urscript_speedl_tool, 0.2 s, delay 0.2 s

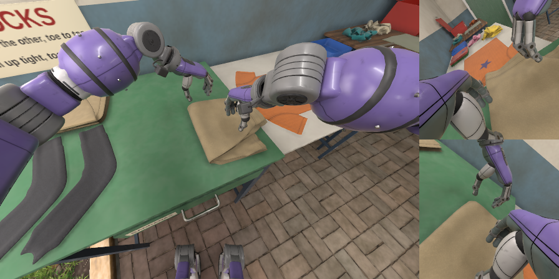R 79 315 296, 0 100 2, -38 -2 92, 53, tips 15 13 125, 21 81 125, 4 81 125, -13 81 121. L -39 324 425, 6 100 4, -89 7 -44, 53, tips 14 -13 124, 22 -81 125, 4 -82 125, -13 -81 122. Base. Head 0 55. Camera 1236, 0 82 57, 100 0 0

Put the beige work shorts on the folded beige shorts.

speedl(in_tool([0.053, -0.022, 0.020, -0.05, -0.04, 0.65]), a=5) # right
rq_move(113) # right
set_thumb([0.000, 0.000, 0.000]) # right
set_index([0.000, 0.000, 0.000]) # right
set_middle([0.000, 0.000, 0.000]) # right
set_ring([0.000, 0.000, 0.000]) # right
speedl(in_tool([-0.001, 0.028, 0.018, 0.03, 0.01, 0.03]), a=5) # left
rq_move(113) # left
set_thumb([0.000, 0.000, 0.000]) # left
set_index([0.000, 0.000, 0.000]) # left
set_middle([0.000, 0.000, 0.000]) # left
set_ring([0.000, 0.000, 0.000]) # left
set_base([0.000, 0.000, 0.00])
set_head([0.00, 0.00])
